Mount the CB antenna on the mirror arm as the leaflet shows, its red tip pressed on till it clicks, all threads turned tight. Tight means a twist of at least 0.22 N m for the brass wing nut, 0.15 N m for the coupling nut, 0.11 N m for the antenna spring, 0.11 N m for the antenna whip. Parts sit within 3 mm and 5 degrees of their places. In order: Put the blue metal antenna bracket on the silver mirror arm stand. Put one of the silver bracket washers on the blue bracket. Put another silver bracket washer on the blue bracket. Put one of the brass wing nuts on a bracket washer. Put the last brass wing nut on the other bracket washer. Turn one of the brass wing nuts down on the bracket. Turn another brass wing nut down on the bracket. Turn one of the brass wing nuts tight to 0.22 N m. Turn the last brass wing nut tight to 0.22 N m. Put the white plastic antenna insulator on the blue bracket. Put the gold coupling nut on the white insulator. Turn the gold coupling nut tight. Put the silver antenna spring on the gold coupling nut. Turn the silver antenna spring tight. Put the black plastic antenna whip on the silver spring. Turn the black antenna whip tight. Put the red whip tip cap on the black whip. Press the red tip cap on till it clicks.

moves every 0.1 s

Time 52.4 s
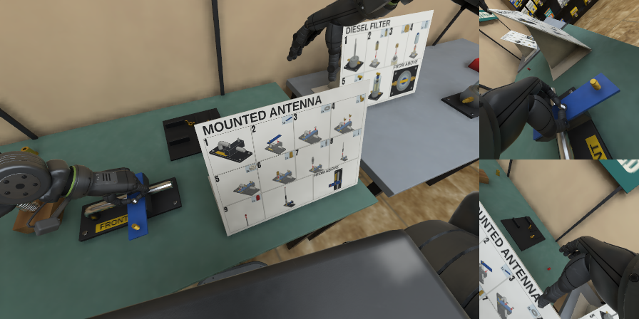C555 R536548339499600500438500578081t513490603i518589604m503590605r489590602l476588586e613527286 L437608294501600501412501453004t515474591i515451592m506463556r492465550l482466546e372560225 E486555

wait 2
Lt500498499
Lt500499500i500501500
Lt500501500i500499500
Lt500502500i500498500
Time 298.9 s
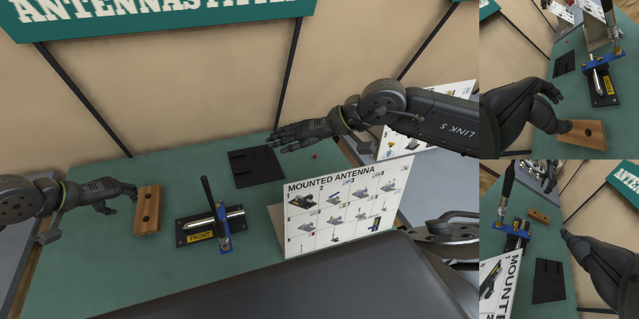C555 R541598322500600500404500529024t547587563i522618584m504629586r485622582l466603572e620552272 L424617295500600500427500431040t512487604i520435605m505434605r492466555l482467550e369556216 E486555

B500437501
B500437501
B501438501
B500442501
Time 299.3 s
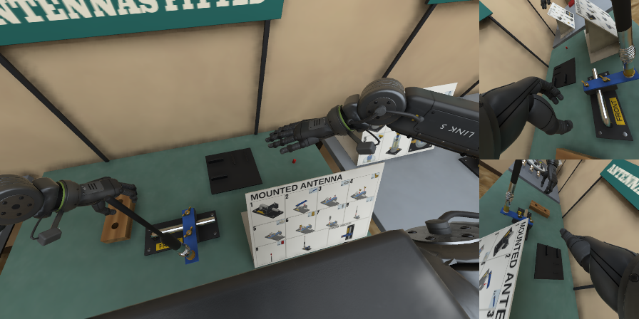C555 R540598322500600500404500529024t547587563i522618584m504629586r485622582l466603572e619552273 L423617295499600500427499431040t512487604i520435605m505434605r492466555l482467550e368556216 E486555

B500447500
B500455500
B501464500
B500474501
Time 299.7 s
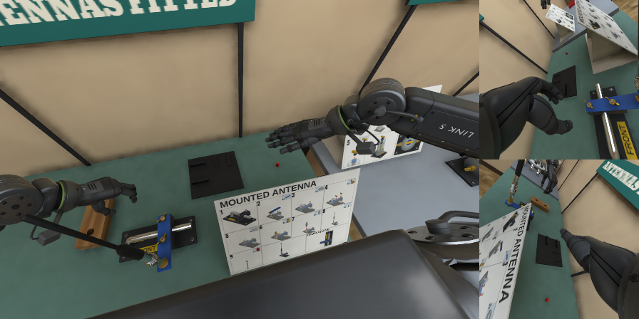C555 R540598322500600500404500529024t547587563i522618584m504629586r485622582l466603572e620552273 L423617295499600500427499431040t512487604i520435605m505434605r492466555l482467550e369556216 E486555

B500484500
hold
hold
hold
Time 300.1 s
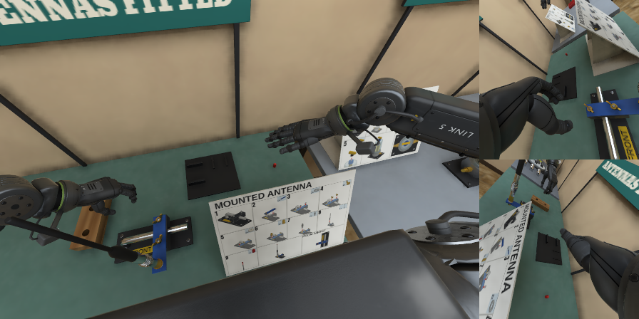C555 R540598322500600500404500529024t547587563i522618584m504629586r485622582l466603572e623553274 L423618295500600500427500431040t512487604i520435605m505434605r492466555l482467550e371556216 E486555

hold
hold
hold
Rt501500500i500502498
